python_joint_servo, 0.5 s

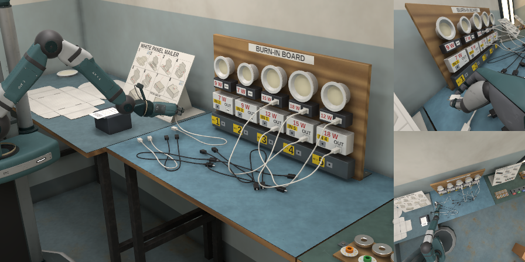R joints -67 36 108 -34 73, 294 652 88, -26 86 -44, 95 30 1, 3, tips 16 35 125, 16 61 126, 7 45 62. Torso joints 473. Base. Camera 1771 -668 802, -67 64 -38, 71 71 -5
arm.servo_j([-1.173, 0.630, 1.876, -0.585, 1.276])
arm.gripper.move(0.003)
arm.move_thumb(0.016, 0.035, 0.125)
arm.move_index(0.016, 0.061, 0.126)
arm.move_middle(0.007, 0.045, 0.062)
torso.move(0.473)
base.move(0.000, 0.000, 0.000)

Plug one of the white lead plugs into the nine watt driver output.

arm.servo_j([-1.121, 0.635, 1.831, -0.531, 1.261])
arm.gripper.move(0.000)
arm.move_thumb(0.017, 0.046, 0.122)
arm.move_index(0.017, 0.050, 0.123)
arm.move_middle(0.007, 0.045, 0.063)
